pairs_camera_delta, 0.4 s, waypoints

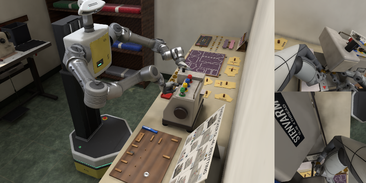R 245 -26 1363, 95 -6 31, -19 69 70, 1, tips 16 38 134, 18 61 135, 7 48 68, -11 45 61. L 275 -55 1402, -43 84 -33, -90 -35 27, 0, tips 17 -39 134, 17 -62 136, 7 -49 67, -11 -47 60. Base. Camera 894, -4 -83 -55

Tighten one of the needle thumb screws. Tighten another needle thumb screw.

R: position x=+1 y=+0 z=-1 rotation rx=+7.6 ry=-9.6 rz=+13.7 grip=-1 thumb thumb_x=+3 thumb_y=+27 thumb_z=-12 index index_x=+4 index_y=-26 index_z=-13 middle middle_x=+0 middle_y=+0 middle_z=-1 ring ring_x=+0 ring_y=+1 ring_z=+0 | L: position x=-1 y=-1 z=+0 rotation rx=-7.8 ry=+9.5 rz=-12.9 grip=-1 thumb thumb_x=+3 thumb_y=-28 thumb_z=-12 index index_x=+6 index_y=+29 index_z=-15 middle middle_x=+0 middle_y=+1 middle_z=+0 ring ring_x=+0 ring_y=+1 ring_z=+0 | base forward=+0 left=+0 turn_left=+0.0
